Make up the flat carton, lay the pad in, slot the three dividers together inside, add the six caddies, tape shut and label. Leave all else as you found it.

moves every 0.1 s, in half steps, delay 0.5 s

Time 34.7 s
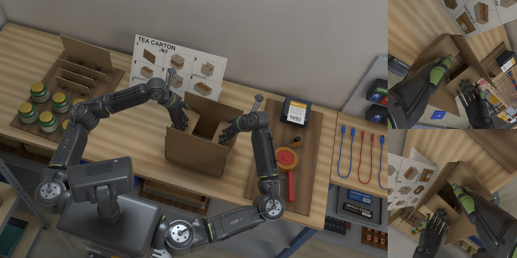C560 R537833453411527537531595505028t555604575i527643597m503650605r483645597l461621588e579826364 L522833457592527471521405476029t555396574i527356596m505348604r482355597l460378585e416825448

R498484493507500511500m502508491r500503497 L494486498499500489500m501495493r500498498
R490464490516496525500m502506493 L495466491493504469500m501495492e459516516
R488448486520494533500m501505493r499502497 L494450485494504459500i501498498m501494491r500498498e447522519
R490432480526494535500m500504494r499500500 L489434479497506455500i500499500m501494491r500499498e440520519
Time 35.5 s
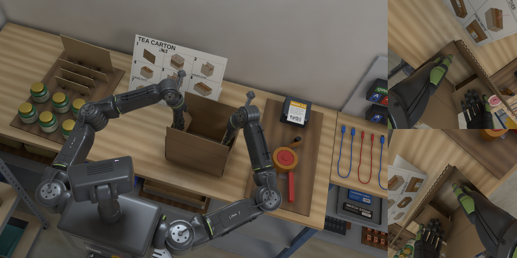C560 R538844456419548534548587491028t555604575i527643597m505652605r483645597l461621588e576824370 L523845460584548475543413476027t555396574i526357597m503351608r482355598l460378585e424821446

R505400474522498502500m500500499 L474402482515504484500m500502504
R504410478519498502500m500501498 L475412486514502485500r500501500
R502430481514498501500l499504495 L481430488511502489500m500502503r500499498
R499462489510498500500 L489460494r500499499
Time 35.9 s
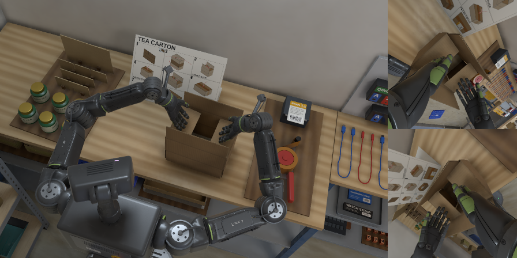C560 R537824450410521538528595513028t555604575i527643597m505651605r482645597l461621588e580825361 L520824456594521472513405472030t555396574i527356597m505345598r482355597l460378585e413823449

R498486496 Lr500499500
Lr500501501
Lr500501500
L497498498r500501500
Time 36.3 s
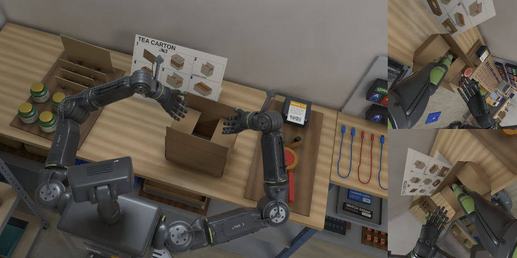C560 R539804445409514539526593528029t555604575i527643597m505652603r482644597l461618591e580819358 L516804452595514472502408462030t555396574i527357597m505346601r482355598l460378585e408815449

hold
R494498495 L497496500504506501500
R490498490 L499496504512514504500
R484496482503500500500 L503494510521524506500
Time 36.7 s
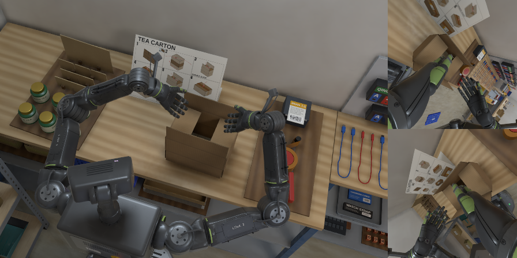C560 R539801444409513538525592531029t555604575i527643597m505653602r482644597l461621588e580818358 L515801452595513472501408460029t555396574i527357597m505346602r482355597l460378585e408813448

R475496470506500499500 L505494514527534508500
R468498463508500499500 L503492515530538511500
R465498460510498500500 L505492514533538510500
R464496459510498500500 L505494514533538510500
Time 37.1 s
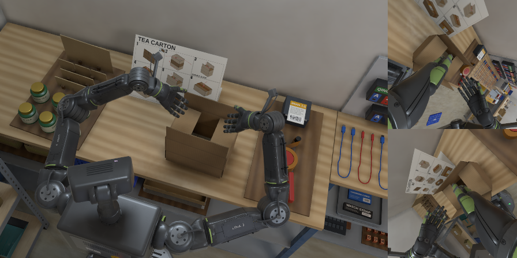C560 R538801444408513538525592531029t555604575i527643597m505653602r482644597l461621588e580819357 L515801452594514469500409458029t555396574i527357597m505346602r482355597l460378585e408813448

R463496456508498499500 L505498514533538510500
R465496457508498499500 L505504514533540510500
R464498459508498499500 L505514514531540512500
R464498459507498501500 L506520512533538510500
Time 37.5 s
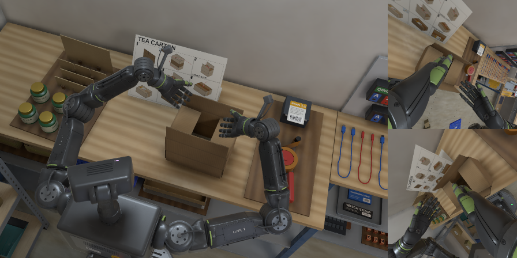C560 R533801438409511539526590535029t555604575i527643597m505653602r482644597l461621588e582820352 L516801455582529451494419441029t555396574i527357597m505346602r482355597l460378585e413810447

R464496459508498499500 L506522512533538510500
R464496459508498499500 L506522512533538510500e533472478
R464496459510498500500 L505522509533538510500e531466476
R465504460508500499500 L505520509533538510500e535470472
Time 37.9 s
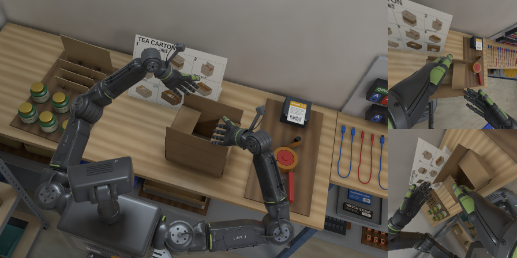C560 R526800429408509539525587541029t555604575i527643597m505653602r482644597l461621588e583822344 L517802458563548439480434427029t555396574i527357597m505346602r482355597l460378585e422805444

R468516463507500501500 L505522509533540510500e540476468
R475526470506498499500 L505522509534540512500e540480468
R485540483503498500500 L505520509534538512500e541490471
R492546494 L505532509531536509500e527504485
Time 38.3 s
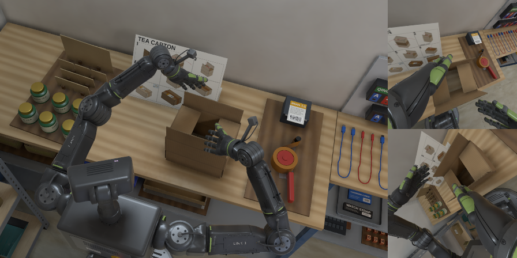C560 R519800420408506538525585547029t555604575i527643597m505653602r482644597l461621588e583822337 L518808461540568438463450422029t555396574i527357597m505346602r482355597l460378585e429801439

R497548498 L504554508527532508500
R496538499 L501566506518522506500
R496524499 L498564503
R499510507 L495552496503502500500
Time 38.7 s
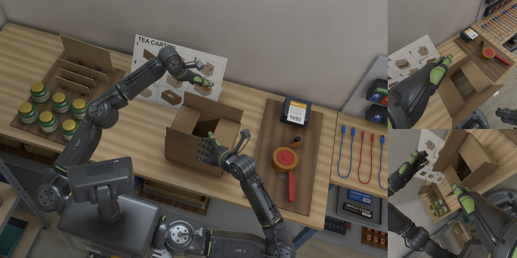C560 R513804413408504538525582552029t555604575i527643597m505653602r482644597l461621588e583823328 L519814464516584449444465425029t555396574i527357597m505346602r482355597l460378585e437796433

R505496519 L494536488
R509490530 L490520477500500500500
R514492541 L486508463499500502500
R516500548 L479502453498500503500
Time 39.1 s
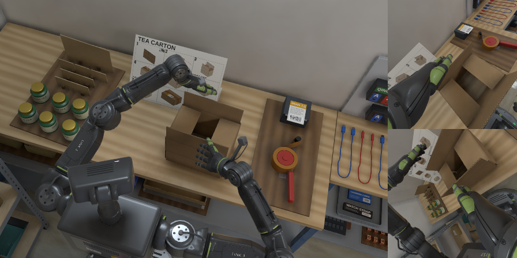C560 R513814413407504538525582552029t555604575i527643597m505653602r482644597l461621588e582825321 L520826466502592461431473432029t555396574i527357597m505346602r482355597l460378585e439799433

R517510549 L478502447496500505500
R517520546i502500500 L478510447495500506500
R519530543e499506517 L474516449494500508500
R523538536i503502498e502506507 L472526455493502509500i502504505
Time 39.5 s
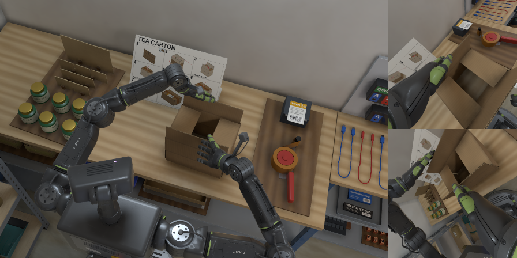C560 R515814418407504538525582552029t555604575i527643597m504653602r482644597l461621588e583825324 L519834463502592462431474432030t555396574i527356597m505346602r482355597l460378585e433803439

R523544529i502502498e501508498 L472534465491502511500i501505506r500501501
R522548520i500502498 L474544475491502511500i501505507m499502503r500501502
R521546512i499501499 L478552486493500509500i499506507m498504504r499501502
R516544505 L484552495i499505506m497504505
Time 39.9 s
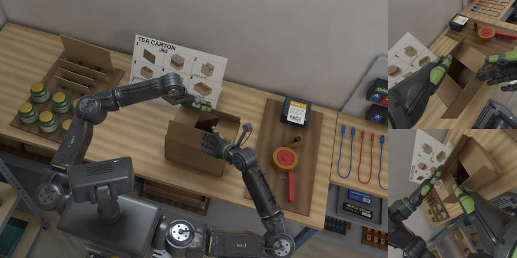C560 R519817428408504538525582551027t555604575i526641600m504652604r482644597l461621588e584827333 L515835452499592460433470432032t555396574i526353592m505346601r482355597l460378585e426803441

R506540502m499510490r498504496 L490542500i499502501m496505506r498503504
R504518498m498510489r496507494 L493514502i499498497m495506507
R505486494m498509490r495508492 L495474503m494507508
R511454489m497508490r494509490 L495438506498494503500i500497498m495507508r497502502
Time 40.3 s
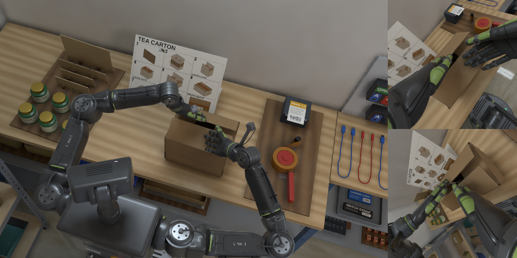C560 R524825433407504537525582552025t555604575i528643597m506645611r483643599l461621588e584828334 L510842446494590457434464434032t555396574i528356596m507342597r484353595l460378585e422805443

R518428484m497506492r495507492 L496412512504488498500m496506507
R523414480m497503495r499502498 L496414522515480491500r500500499
R529412477r501498502 L493436535527470485500i500500499m500501501e476452489
R541422476m500498502 L493454545532464482500i500501500m502497497
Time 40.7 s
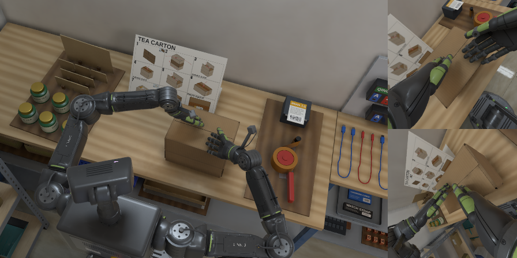C560 R526830434407504538525581553028t555604575i527643597m506651604r486638604l461621588e583829332 L509847445493590457434464434030t555396574i527359599m507344598r484354596l460378585e420808445

R557436476m501496506 L493460548534462479500i500500499m503496496
R561452477m502495506r501500500 L495466542532466482500m502497496r501499500
R552464480m501496505 L497472533527472485500
R534478486 L497480523519480489500
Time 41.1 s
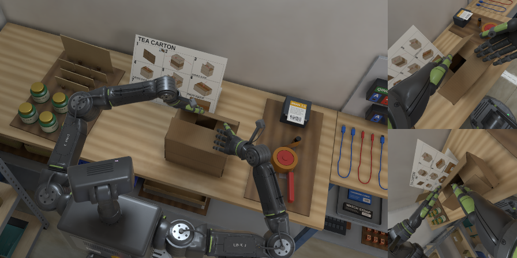C560 R531814431408504538525582551032t555604575i527643597m503659595r481648594l461621588e584827333 L509831450501593463441471425027t555396574i527356597m502351607r481356598l460378585e420800442

R513488493
L496496502501498498500
hold
hold
